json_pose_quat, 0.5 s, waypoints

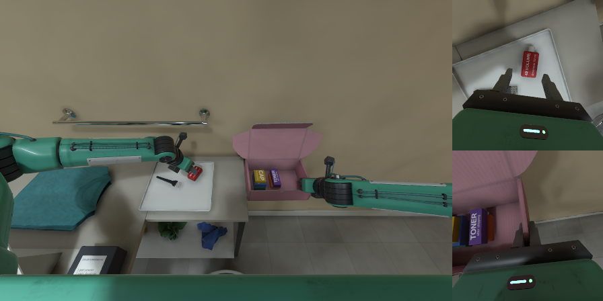R 517 -333 83, 66 0 -76, 0 -100 0, 9. L 583 168 83, 31 -18 -93, -51 -86 0, 65. Base. Head 0 47. Camera 136 -2 683, 68 0 -73, 0 -100 0
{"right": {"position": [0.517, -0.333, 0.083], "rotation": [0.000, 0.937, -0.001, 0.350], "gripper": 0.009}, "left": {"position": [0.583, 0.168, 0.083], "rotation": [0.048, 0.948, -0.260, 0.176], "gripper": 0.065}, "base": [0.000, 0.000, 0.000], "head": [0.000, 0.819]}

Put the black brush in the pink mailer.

{"right": {"position": [0.516, -0.332, 0.084], "rotation": [-0.005, 0.936, -0.003, 0.352], "gripper": 0.000}, "left": {"position": [0.583, 0.164, 0.084], "rotation": [0.044, 0.953, -0.246, 0.174]}}
